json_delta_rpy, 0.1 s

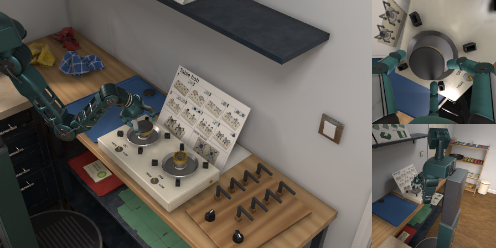R 420 -268 125, 18 -2 -98, -98 9 -18, 81, tips 0 -72 152, 33 19 144, -32 19 143. Base. Camera -404 -1516 1343, 51 59 -63, 76 -66 0

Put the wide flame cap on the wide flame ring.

{"arm": {"position": {"x": 0.6, "y": 0.6, "z": 2.0}, "grip": 0.84, "index": {"index_x": 0.9, "index_y": 0.8, "index_z": -2.0}, "middle": {"middle_x": -6.1, "middle_y": 3.0, "middle_z": -0.7}}}
